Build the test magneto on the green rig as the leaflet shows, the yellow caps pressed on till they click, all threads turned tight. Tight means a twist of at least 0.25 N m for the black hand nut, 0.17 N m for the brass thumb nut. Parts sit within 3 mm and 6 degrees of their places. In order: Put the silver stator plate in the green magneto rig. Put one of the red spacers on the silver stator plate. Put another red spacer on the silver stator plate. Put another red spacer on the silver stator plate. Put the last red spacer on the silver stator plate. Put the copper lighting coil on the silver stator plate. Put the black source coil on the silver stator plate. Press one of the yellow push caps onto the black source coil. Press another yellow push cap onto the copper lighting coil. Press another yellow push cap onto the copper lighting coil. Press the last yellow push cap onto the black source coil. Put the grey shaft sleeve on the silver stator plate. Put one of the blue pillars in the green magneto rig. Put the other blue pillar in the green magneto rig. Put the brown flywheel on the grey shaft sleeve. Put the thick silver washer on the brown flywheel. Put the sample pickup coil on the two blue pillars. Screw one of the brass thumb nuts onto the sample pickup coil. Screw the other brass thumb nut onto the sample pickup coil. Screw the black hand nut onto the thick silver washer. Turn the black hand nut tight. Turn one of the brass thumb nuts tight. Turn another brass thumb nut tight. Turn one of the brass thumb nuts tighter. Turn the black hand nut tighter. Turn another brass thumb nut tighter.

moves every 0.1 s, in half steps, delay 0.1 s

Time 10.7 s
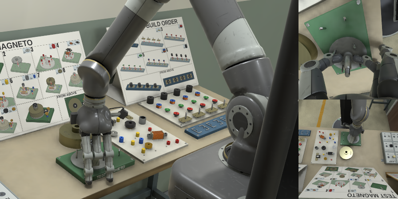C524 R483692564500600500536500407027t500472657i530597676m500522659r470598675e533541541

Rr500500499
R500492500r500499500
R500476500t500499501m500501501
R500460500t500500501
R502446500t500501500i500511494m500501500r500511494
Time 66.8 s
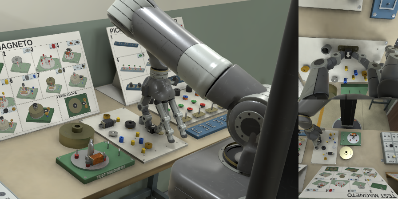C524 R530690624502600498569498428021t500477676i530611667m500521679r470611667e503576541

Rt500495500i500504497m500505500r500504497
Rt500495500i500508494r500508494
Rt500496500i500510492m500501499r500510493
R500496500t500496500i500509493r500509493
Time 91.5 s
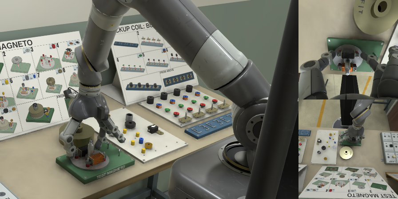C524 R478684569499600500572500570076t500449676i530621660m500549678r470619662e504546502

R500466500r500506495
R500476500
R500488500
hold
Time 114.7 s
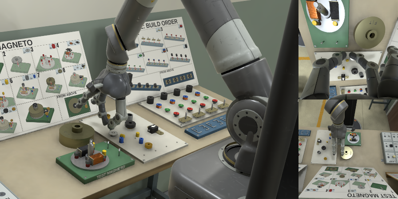C524 R490674591495600506434492575006t500483675i530618663m500512677r470618663e525536524

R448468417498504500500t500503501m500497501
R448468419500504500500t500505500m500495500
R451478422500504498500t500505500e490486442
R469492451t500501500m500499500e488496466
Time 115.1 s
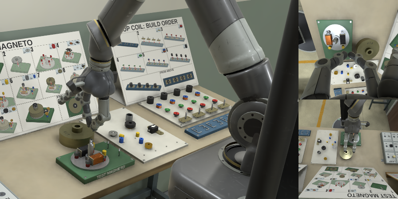C524 R479668573495600506437492577000t500487676i530624657m500509678r470624657e524531511

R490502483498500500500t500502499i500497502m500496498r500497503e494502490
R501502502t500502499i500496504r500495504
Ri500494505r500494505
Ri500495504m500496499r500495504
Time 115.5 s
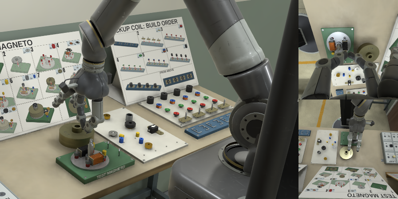C524 R477668571495600505437493577000t500488676i530621660m500508678r470620661e524531510

Rr500496503
Ri500497502
Rt500501500m500497499
Rt500492503i500501499m500511504r500501500
Rt500469510i500505497m500537508r500504497
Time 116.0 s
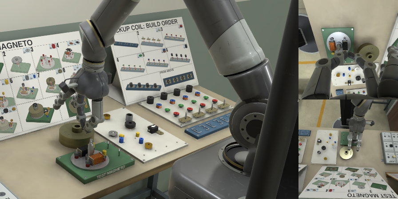C524 R477668571495600505437493577000t500487676i530616664m500508678r470616663e524531510

Rt500440506i500507494m500556506r500506495
Rt500432497i500507494m500559498r500506494
Rt500450492m500540495r500505496
Rt500471491m500529492
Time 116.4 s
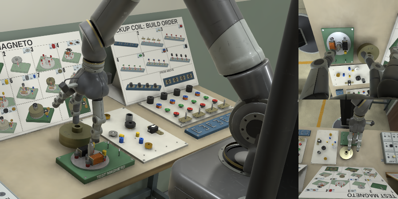C524 R477668571495600505437493577118t500428683i530623658m500569684r470623658e524531510

Rt500486495m500516495
hold
R502500500500502500500t500502499m500498499
R505500505500514500500t500511499m500489499
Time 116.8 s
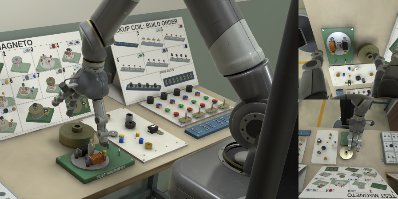C524 R477668571495600505437493577152t500408677i530625657m500589679r470625657e524531510

R511498513500528500500m500489499
R518498521500544500500t500509499m500490500
R524498527500558500500t500508499m500488500
R529500532500568500500t500507500m500488500
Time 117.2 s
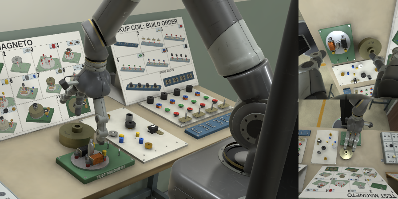C524 R480668575497600506459493591131t500421676i530625657m500575678r470625657e522532509

R533500535502574500500t500507500m500489500
R532498537502576500500t500507500m500488500
R532498537500578500500t500507500m500488500
R532498537500578498500t500508500m500488500
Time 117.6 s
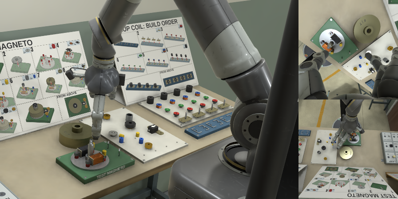C524 R488667583501600507515493599106t500430676i530625657m500559678r470625657e517536508

R532498537500576498500t500509499m500488498
R530498536502576500500t500509500m500488493e465530500
R532500537502578500500t500509500m500488488
R532500537500578498500t500510500m500487485
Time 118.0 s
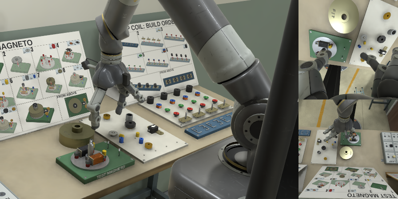C524 R495667591505600506569492572081t500439676i530625657m500543673r470625657e510542508

R532500539500576498500t500510500m500489489
R534510539500576500500t500510498m500490494
R533524535500572500500t500511491m500491499
R524546527500554498500t500512486m500495499
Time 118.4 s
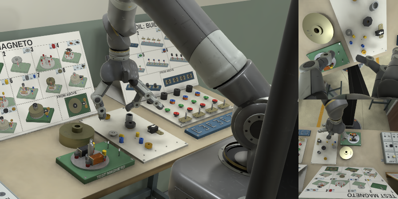C524 R502668599508600502597492521055t500451675i530625657m500529660r470625657e503551514

R515562516500534500500t500512485m500495500
R506556508500516500500t500511490m500496500
R503540503t500508495
R500520500502500500500t500506498
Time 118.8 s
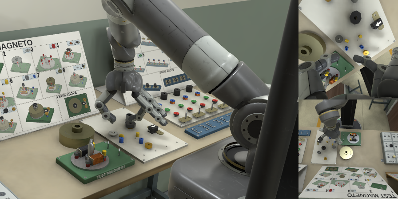C524 R505680602509600499600491498033t500466658i530625657m500522660r470625657e499560519

Rt500505500
Rt500507501
Rt500503500i500499501m500497499
Rt500503500i500500501m500499500
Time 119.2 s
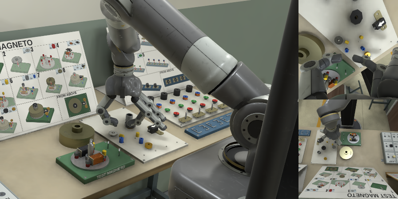C524 R505682602509600500600491498025t500473658i530625657m500521660r470625657e499560519

Rt500502499i500499501m500496498r500499501
Rt500505498i500494505m500492496r500496504
Rt500501500i500499500m500499500r500499500
Rt500501501i500505496m500504502r500501499
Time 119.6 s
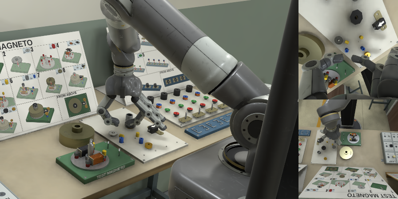C524 R505682602509600500600491498016t500477657i530619662m500515657r470622659e499560519

Ri500507494
Ri500503497
R500504498i500504496
R501518494
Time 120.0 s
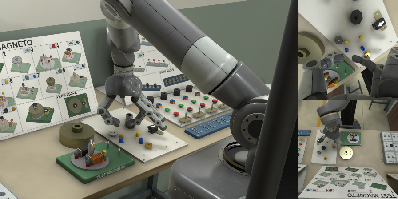C524 R505682602509600500600491498021t500476658i530621661m500520660r470625657e499560519

R500536492i500503497
R499548496i500503497
R500550500
R502542500i500503497
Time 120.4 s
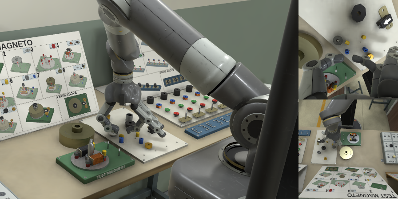C524 R505690601509600500600491498021t500477658i530619662m500521660r470625657e497565521

R502528499
R500512498i500503497
R500504500i500503497
Ri500503497
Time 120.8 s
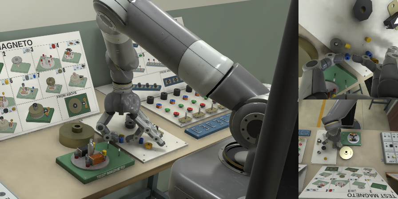C524 R505695601509600500600491498021t500477658i530617663m500521660r470625657e496567522

hold
Rt500505500i500508493m500495500
Ri500509492
Rt500505500m500495500
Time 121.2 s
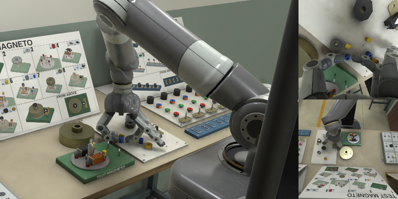C524 R505695601509600500600491498014t500480658i530619662m500517660r470625657e496567522

Rt500504500m500495500
Rt500499499m500499499
Rt500499499i500503498m500499499r500497502
R500500500i500501499r500496504
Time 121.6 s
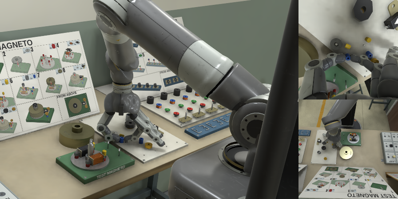C524 R505695601509600500600491498012t500480658i530620661m500516660r470623658e496567522

Rt500502499m500498499r500494505
R500498500i500498501r500495504
R500492500i500496503
R500484498i500496503r500497502
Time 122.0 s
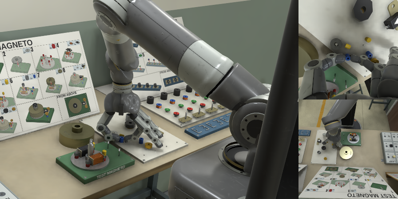C524 R505695601509600500600491498011t500481658i530619662m500515660r470617663e496566522

R505478495500504500500
R513476491500508500500
R526486479500516500500i500499501
R536498470500522500500
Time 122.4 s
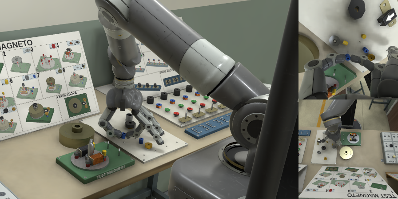C524 R508690598509600499599491492011t500481658i530616664m500515660r470615664e497563519

R537504466500524500500
R537504468498524500500
R528504476498518500500e495502488
R520504484500512498500e494504490
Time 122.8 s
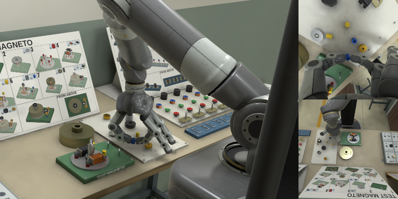C524 R515691592508600498597492475011t500481658i530616664m500515660r470615664e497561517

R508502492e497500495
R503500497
hold
hold
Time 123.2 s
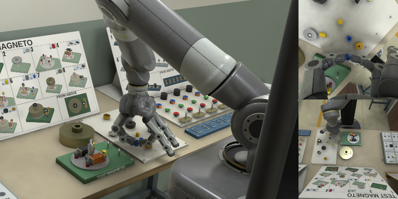C524 R517692591509600498596491473011t500481658i530616664m500515660r470615664e497561516

R500510500
R500518500
R500518500
R500514500500500502500
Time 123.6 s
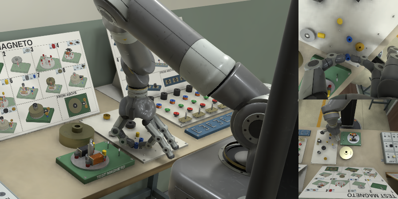C524 R516694591509600498596491473011t500481658i530616664m500515660r470615664e496563517

hold
R500502500
hold
hold
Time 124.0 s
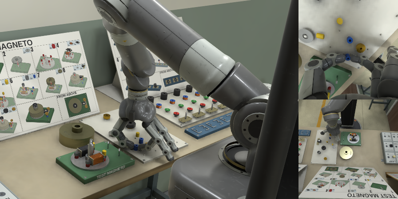C524 R516695591508600498596491473011t500481658i530616664m500515660r470615664e496563518

Rt500501500
Rm500499500
Rt500499500m500501500
Rt500498500m500502500
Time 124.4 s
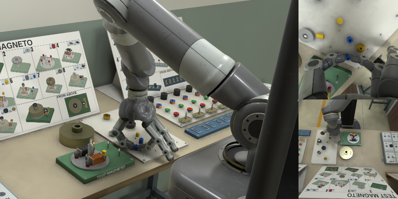C524 R516695591508600498596492473012t500480658i530616664m500516660r470615664e496563518

Rt500496500m500504500
Rt500496500m500504500
Ri500504497m500504500r500504497
Ri500505496r500505496
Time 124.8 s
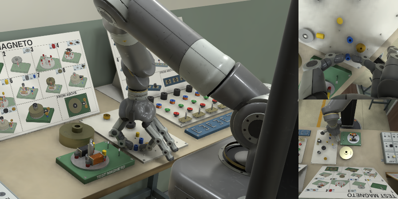C524 R516695591508600498596492473020t500477658i530617664m500520660r470616664e496563518

hold
Ri500504497r500504497
R500496500i500504497r500504497
R500482500r500503497
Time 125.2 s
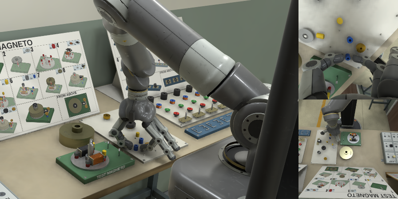C524 R516695591508600498596492473022t500476658i530623659m500521660r470623659e496563518

R500466502500498500500i500501499r500502498
R494464509502480499500i500501499
R487470518507460498500i500502498
R481482528509442498500
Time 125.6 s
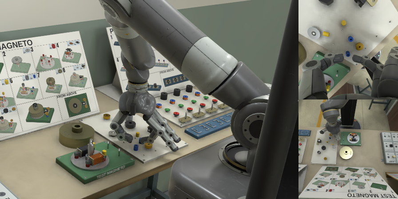C524 R515688593509600501599491488022t500476658i530622659m500521660r470624657e499558515

R480490532511430497500i500503497
R479496536513424499500
R477496536514422501500
R479496536514422503500
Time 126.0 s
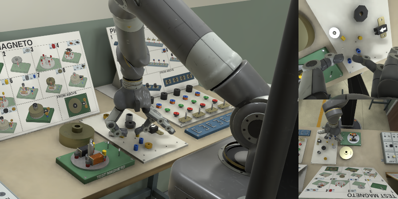C524 R510687601505599514590489542022t500476658i530622659m500521660r470624657e505551518

R481496535511426505500
R482496533511432507500
R485500527508442508500
R491512518505462505500
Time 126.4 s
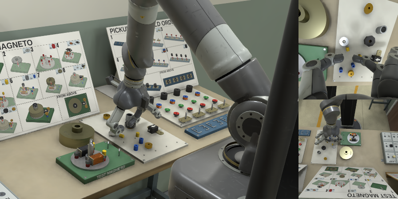C524 R506686608492597521557487581022t500476658i530622659m500521660r470624657e518544529

R496520509503480505500
R498518501
R500506500
hold
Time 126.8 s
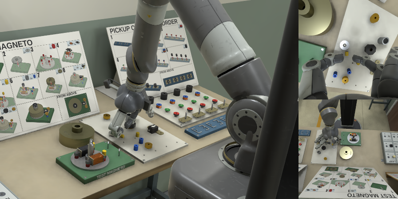C524 R505690609488597521550487586022t500476658i530622659m500521660r470624657e522544534

R500500500500500500500
R500502500
R500514500e491512504
R500528500498502500500e491520512
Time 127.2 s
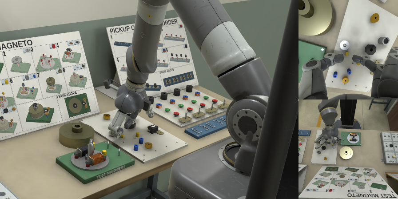C524 R505691609488597521550487586022t500476658i530622659m500521660r470624657e521545534

R500532500e496518517
R502526500e498514516
R502514500
Rt500500501
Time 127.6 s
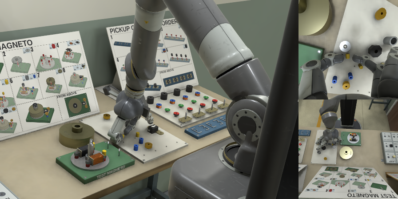C524 R505695609488597521551488585021t500477657i530622659m500521660r470624657e520548537

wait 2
R500504500t500499502
R500502500
Rt500499503
R500502502502500500500
hold
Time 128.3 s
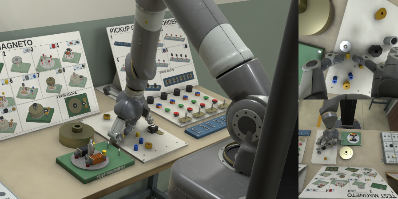C524 R505695609488597521551488585021t500477657i530622659m500521660r470624657e520548537

Rt500498502
Rt500503501i500503498m500496500
Rt500504500m500495500
Rt500504500
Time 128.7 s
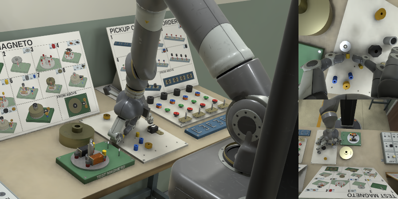C524 R505695609488597521551488585016t500479657i530623658m500518660r470624657e521548537

Rt500503500m500495500
R502502500t500503500m500495500
Rt500503501m500495500
Rt500503501m500495500
